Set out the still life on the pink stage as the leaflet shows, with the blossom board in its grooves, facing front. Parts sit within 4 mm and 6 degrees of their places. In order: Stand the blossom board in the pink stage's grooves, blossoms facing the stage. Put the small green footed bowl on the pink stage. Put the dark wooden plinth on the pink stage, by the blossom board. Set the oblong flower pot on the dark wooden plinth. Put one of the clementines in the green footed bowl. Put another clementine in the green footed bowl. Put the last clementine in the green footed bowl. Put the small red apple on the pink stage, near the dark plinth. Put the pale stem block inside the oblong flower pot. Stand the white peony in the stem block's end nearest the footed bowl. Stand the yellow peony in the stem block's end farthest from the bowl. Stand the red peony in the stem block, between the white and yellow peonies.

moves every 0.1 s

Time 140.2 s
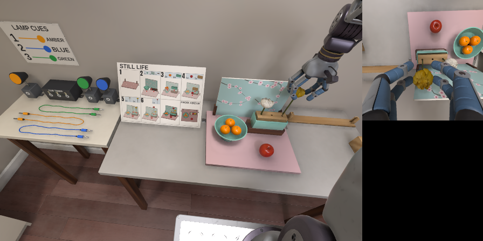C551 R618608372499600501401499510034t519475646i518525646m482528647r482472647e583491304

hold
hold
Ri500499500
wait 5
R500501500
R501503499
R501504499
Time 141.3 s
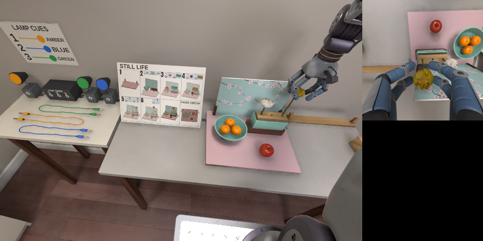C551 R618609372499600501401499510025t519478646i518520645m482528647r482472647e583491304

R500504499
R500504500
R500504500
hold
hold
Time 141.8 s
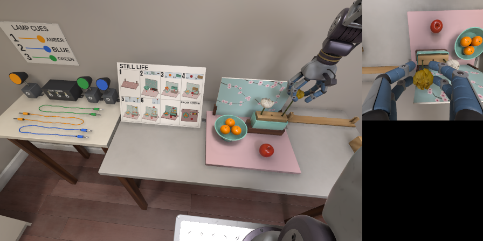C551 R618611372499600501401499510025t519478646i518520645m482528647r482472647e584492305

hold
R500508500
R500516501
R500523501
R499523500
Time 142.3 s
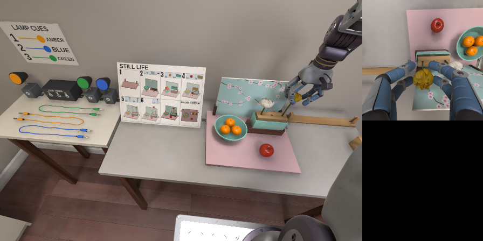C551 R618616372499600500401499510025t519478646i518520645m482528647r482472647e585494307

R499523500
R500522500
R500518500
R500513500
hold
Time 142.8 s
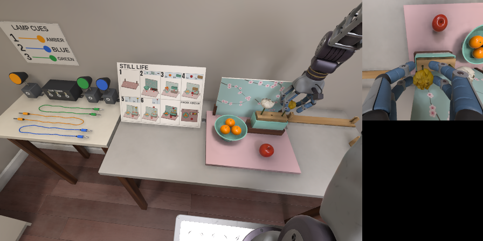C551 R618626372499600500401499510025t519478646i518520645m482528647r482472647e587498311

R500502500
hold
hold
hold
Rt500499500i500501501m500493499r500507499
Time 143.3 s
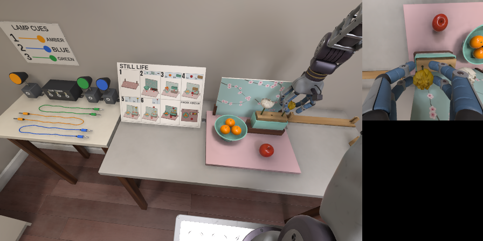C551 R618626372499600501401499510025t519478646i518520645m482528647r482472646e587499311

Rt500493501i500507502m500499500r500500499
Rt500485501i500516502m500508500r500492500
Rt500483501i500519501m500512500r500488500
Rm500512500r500488500
Rm500507500r500493500
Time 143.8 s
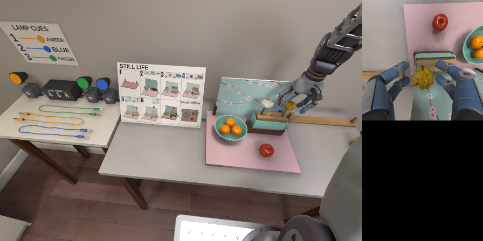C551 R618626372499600501401499510056t519463647i518535647m482536647r482464647e587499311

hold
hold
R500496500
R500487500
R500476500
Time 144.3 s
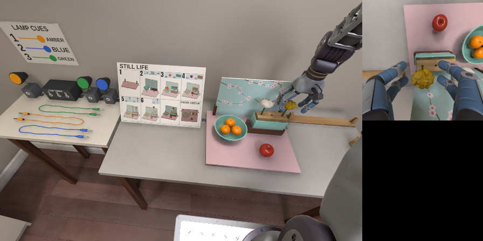C551 R618624372499600501401499510064t519460647i518540647m482540647r482460646e587498311

R502467500
R510467498
R528475494
R544486490
R553495487
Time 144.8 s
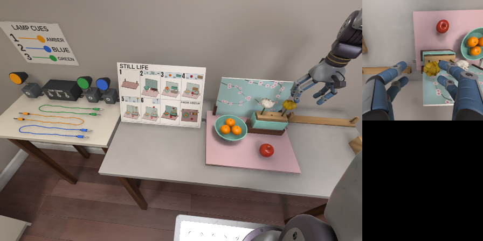C551 R628611370499600501401499510064t519460647i518540647m482540647r482460646e589493304

R555499487
R556502487
R556502487
R556503486
R556503487
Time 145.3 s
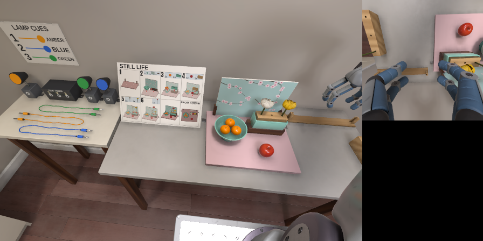C551 R655611364499600501401499510064t519460647i518540647m482540647r482460646e603500302

R556504487500500499500
R555503487
R555503487
R556503487
R556503487
